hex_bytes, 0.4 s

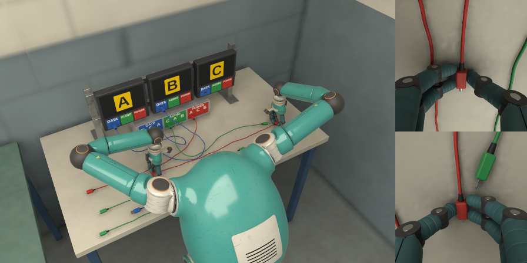R 396 1249 1329, 8 100 6, -47 -2 88, 12, tips 0 -14 146, 12 15 147, -12 15 147. L -215 1250 1001, -10 99 -3, 47 2 -88, 11, tips 0 15 146, 12 -14 147, -12 -13 147. Base. Camera 2087, -1 70 71, 100 2 0

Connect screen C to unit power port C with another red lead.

83883E6727DC7FD69EFFF8008BF7928007647B280075F7BD8387D26B6827805942FFF8006F077C8008B97A68008E579F800800800
